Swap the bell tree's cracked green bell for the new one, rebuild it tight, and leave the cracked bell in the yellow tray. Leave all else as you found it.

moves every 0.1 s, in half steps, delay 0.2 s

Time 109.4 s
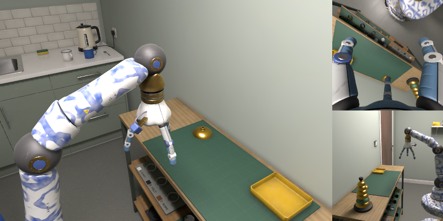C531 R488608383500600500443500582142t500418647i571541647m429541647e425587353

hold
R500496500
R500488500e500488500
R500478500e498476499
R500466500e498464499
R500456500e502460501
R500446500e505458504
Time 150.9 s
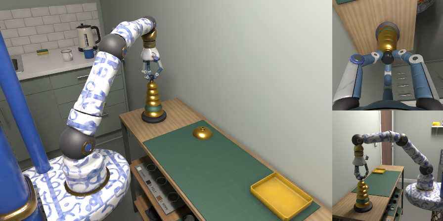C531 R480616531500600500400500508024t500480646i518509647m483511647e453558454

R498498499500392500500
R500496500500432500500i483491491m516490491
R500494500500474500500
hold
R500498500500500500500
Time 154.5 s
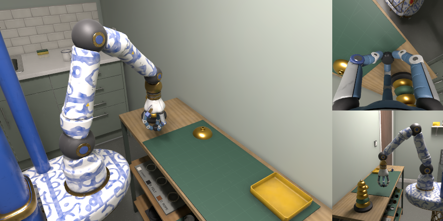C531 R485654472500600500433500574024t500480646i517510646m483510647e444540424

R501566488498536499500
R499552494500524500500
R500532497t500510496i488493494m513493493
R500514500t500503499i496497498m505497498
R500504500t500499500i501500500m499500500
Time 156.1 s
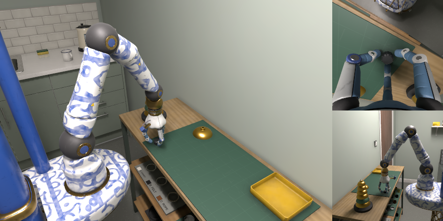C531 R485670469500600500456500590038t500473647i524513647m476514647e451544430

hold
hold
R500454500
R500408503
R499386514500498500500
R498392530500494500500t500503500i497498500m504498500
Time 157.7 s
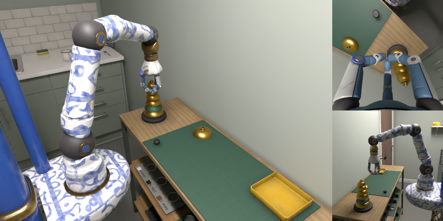C531 R482617502500600500438501579013t500483644i511507643m489507643e445543433

R491492615500486500500i502501501
R491500610503486500500
R494502572
hold
hold
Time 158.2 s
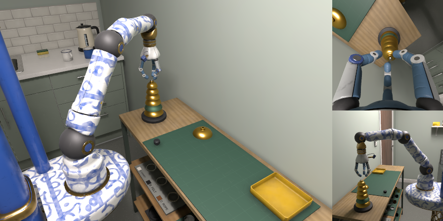C531 R480613527500600499429500571029t500477647i519511646m481511646e452556452

hold
R499528502500500500500
R500554500
R500550500
R500530500
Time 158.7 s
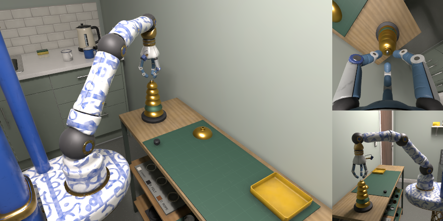C531 R479617531500600500428500570029t500477647i520511647m481511646e452558454

R498512499
R501504498
hold
R500502500
Rt500502499i498499499m502499499
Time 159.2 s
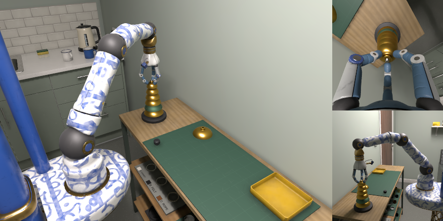C531 R479622531500600500428500570029t500477647i520511647m480512646e452558454

R500498500t500506498i493496497m507496497
R500496500
hold
hold
Rt500504499i496498499m504497499
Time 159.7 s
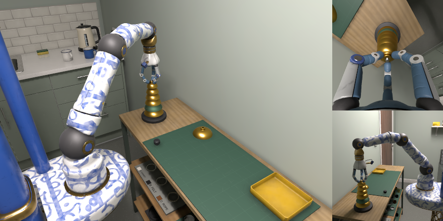C531 R479622531500600500428500570021t500481645i516509645m484509645e452558454

Ri495497498m505497498
Rt500505498i494497498m506496498
R500500500t500506497i493496497m507495497
Ri494496497m506496497
Rt500505498i495497498
hold
R500496500
R500486500
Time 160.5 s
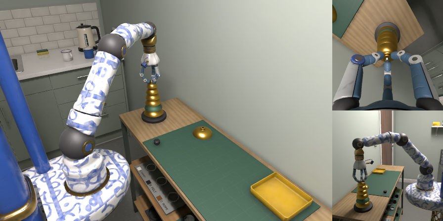C531 R479621531500600500428500570018t500482645i514508645m485509645e452558454

R500452500
R505422494
R522432459500508500500
R541464423500518500500t500506497i493496497m507496497
R553490400500522500500t500507497i492495496m508495496
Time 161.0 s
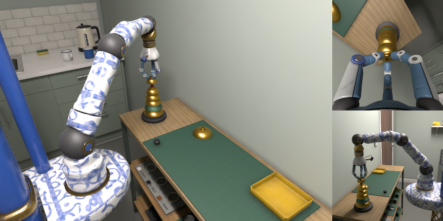C531 R480611530500600500428500570018t500482645i514508645m485509645e452556452

R553504397499522502500t500508496i491494495m509494495
R553520400497522500500
R552532402498524499500
R550544405500526500500
R547554408499526502500
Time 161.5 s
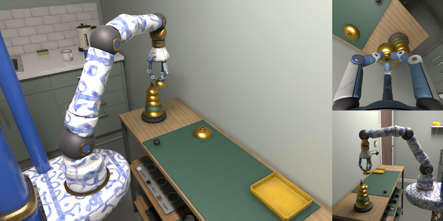C531 R494611505500600500443500582017t500482645i514508645m485508645e450546434

R547562413497524500500
R545564414498524499500
R544562416500524500500
R545562414500524500500
R547564413498524499500
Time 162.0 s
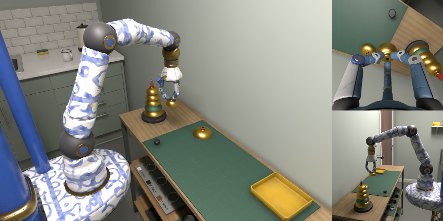C531 R505625484500600500461500592017t500482645i514508645m485508645e450543427

R544564413498524499500
R544564413498524499500
R545564414500524500500
R543564417500524500500e531514498
R539564422498524499500
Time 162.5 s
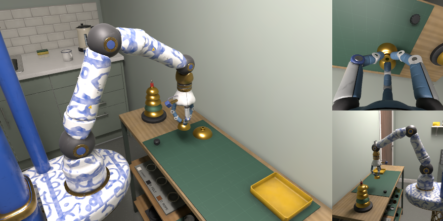C531 R518644459500600500485500599017t500482645i514508645m485508645e457545422

R531578441498518499500
R522588459
R510568480
R502538494t500506498i494496497m507495497
R497514500t500502499i498499499m502498499
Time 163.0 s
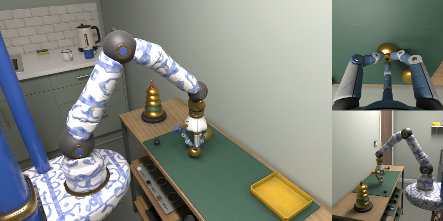C531 R527664444499600500499500600017t500482645i514508645m485508645e468551423

Rt500499500i501500500m499500500
R500496500i501501500m499501500
R500494500m499501500
hold
hold
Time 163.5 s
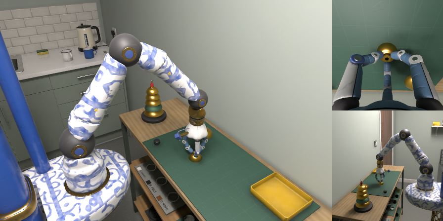C531 R526667444500600500499500600021t500481646i515508645m484509645e468551424

Rt500500499
hold
R500492500
R500456503
R498418506t500500501i501501500
R487408521500496500500t500498501i503502501m498501501
R478418543500488500500t500498501m498502501
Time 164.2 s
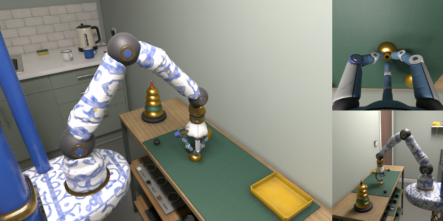C531 R527663444500600500499500600021t500481645i515509645m484509645e466550423

R467434565500482500500t500498501i503502501m498502501
R461444578500478500500i502501501m498501501
R457448583499478502500t500499501
R456450584499478502500
R456450584502478501500
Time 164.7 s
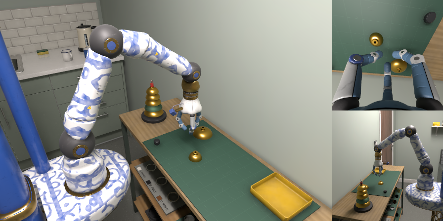C531 R519641458501600500486500599027t500478646i519511646m481511646e454544423

R456450584502478501500
R457452583502478501500
R456452584500476500500
R456450584500476500500
R457450583502478501500
